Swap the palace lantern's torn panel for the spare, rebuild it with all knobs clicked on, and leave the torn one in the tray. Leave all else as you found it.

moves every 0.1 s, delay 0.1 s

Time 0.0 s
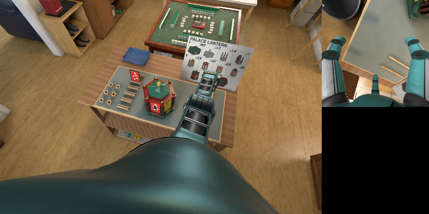C561 R554694349500600500523500597148t500416653i573542653m427542653e533611310 E514560

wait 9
R501499500500499500500
R509497502502495500500t500506500i495497500m505497500
R519495503504489500500t500512500i490494500m510494500
R532494503506480498500t500511500i490494500m510494500
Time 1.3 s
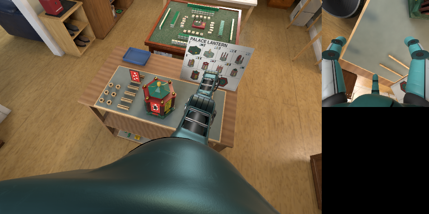C561 R557693350500600502518498598145t500419653i570540653m430540653e533612310 E514560

R543492501508473497500t500509500i491495500m509495500
R546489496508470495500t500506500i491495500m509495500
R543485489507469493500t500505500i491495500m509495500
R537479480505469492500t500505500i491495500m509495500
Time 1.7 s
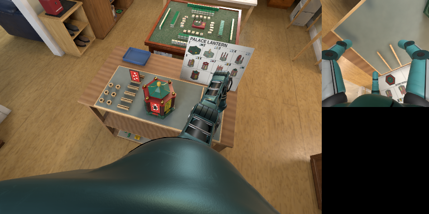C561 R574689349502599513477487597118t500432653i557533653m443533653e536617304 E514560

R531474472503471491500t500507500i491495500m509495500
R524469463500473491500t500508500i490495500m509495500
R518464456498474492500t500508500i490494500m510494500
R512461452496476493500t500508500i490494500m510494500
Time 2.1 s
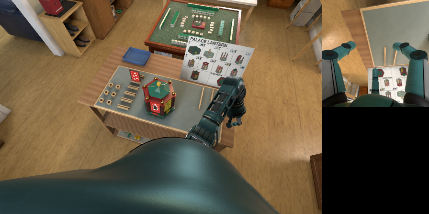C561 R587676336506598518437490577095t500440653i547527653m453527653e535630289 E514560

R508461450494478494500t500508500i490494500m510494500
R506461449492480496500t500508500i490494500m510494500
R507462449491480499500t500508500i489494500m511494500
R511465450491479502500t500511500i489494500m511494500
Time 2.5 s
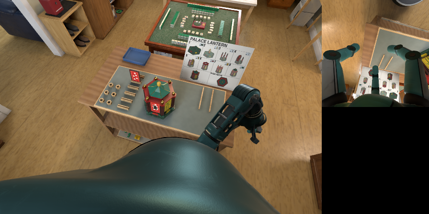C561 R591659314509599512415501553071t500450653i535520653m465520653e533637277 E514560

R515471453490478504500t500512500i489493500m511493500
R519480464492481504500t500513500i489494500m511494500
R519490476495486504500t500513499i494497499m506497499
R511496488497493502500t500513499i496498499m504497499
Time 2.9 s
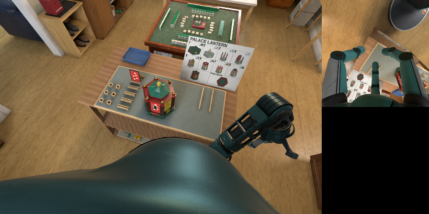C561 R598648296502600502403501526041t500464653i522513653m478513653e540636273 E514560

R503499497499498501500t500503499i496498498m504498498
Rt500507497i487492494m513492494
Rt500503500i499500500m501500500
Rt500503501
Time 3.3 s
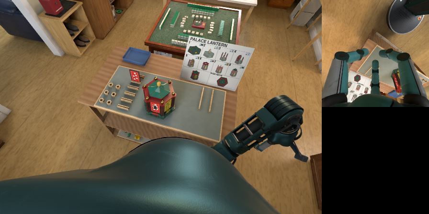C561 R600647294500600500402500522022t500474651i514508650m486508649e543635271 E514560

Rt500501502
Rt500501500i500500501m500500501 B500500502
Rt500509497i488493495m512493495 B500500508
Rt500502500i501501501m499501501 B500500518
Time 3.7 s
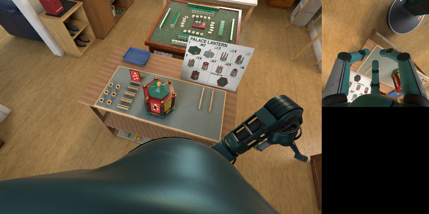C561 R600648294500600500402500522026t500476652i518510652m482510652e542635271 E514560

Ri504502501m496502501 B500500528
R499500501 B500500537
B500500546
B500500553
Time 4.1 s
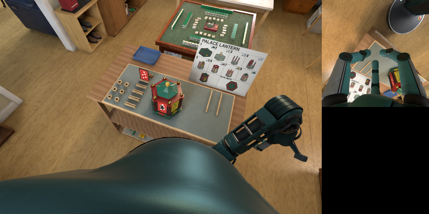C561 R600648294500600500402500522027t500478652i519511652m481511652e543635271 E514560

B500500560
B500500565
R499499501 B500500571
B500500575
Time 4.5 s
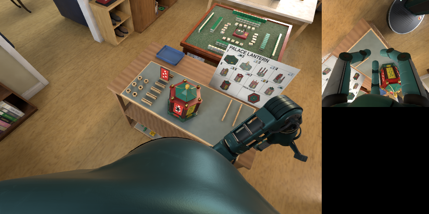C561 R600648294500600500402500522028t500478652i519511652m481511652e544635270 E514560

R500500501500499499500 B500500578
R500500500 B500500579
R500500500500500500500 B500500581
B500500581
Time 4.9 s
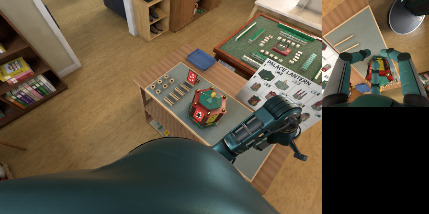C561 R600647294500600500402500521028t500478652i519511652m481511652e543635270 E514560

B500500579
B500500576
B500500573
B500500569
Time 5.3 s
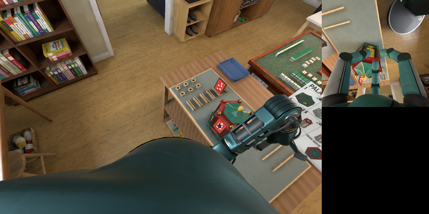C561 R600648294500600500402500522028t500478652i519511652m481511652e544635270 E514560

R500500499 B500500562
B500500556
R500500499 B500500548
B500500540
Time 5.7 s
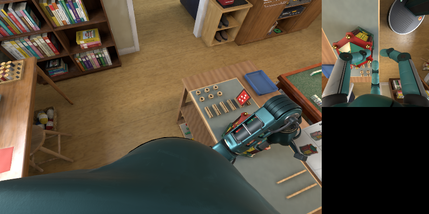C561 R600648294500600500402500522028t500478652i519511652m481511652e543635271 E514560

B500500531
B500500523
R500500499 B500500514
R501500499 B501500505
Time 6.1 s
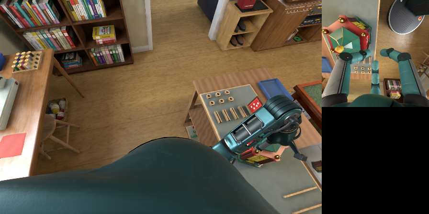C561 R600648294500600500402500522028t500478652i519511652m481511652e543635271 E514560

B508500500
B519500499
B530500499
B540500499
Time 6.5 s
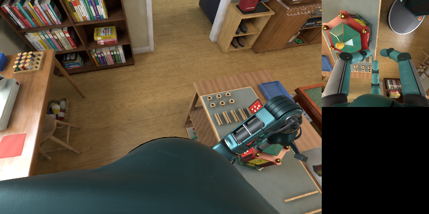C560 R600647295500600500402500522028t500478652i519511652m481511652e542635272 E514560

B550500500
B557500500
R500500501 B562500500
B564500500
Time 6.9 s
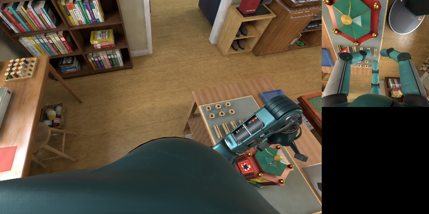C561 R600648294500600500402500522028t500478652i519511652m481511652e542635268 E514560

B565500500
B564500500
B560500500
B554500500
